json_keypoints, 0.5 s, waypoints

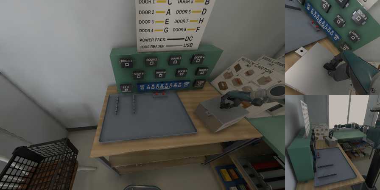R 531 -490 134, 6 2 -100, 91 41 6, 7, tips 16 36 124, 24 57 126, 6 57 126, -10 43 56, -22 42 51. Base. Camera 136 -4 581, 73 3 -69, 4 -100 0
{"arm": {"points": [523.6, -492.4, 254.2, 518.6, -495.6, 133.6, 542.7, -484.7, 135.3], "thumb": [15.8, 35.6, 124.2], "index": [23.8, 57.1, 126.2], "middle": [6.2, 57.2, 125.8], "ring": [-10.0, 43.0, 56.1], "little": [-21.8, 41.6, 50.6]}, "base": [0.0, 0.0, 0.000]}

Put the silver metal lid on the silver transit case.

{"arm": {"points": [523.6, -492.2, 252.2, 513.4, -498.0, 131.3, 548.0, -482.3, 133.6], "thumb": [15.4, 28.3, 124.0], "index": [23.6, 64.7, 126.0], "middle": [6.4, 64.1, 125.5], "ring": [-10.0, 42.1, 57.6], "little": [-21.6, 41.1, 52.1]}, "base": [-0.5, -0.4, 0.000]}
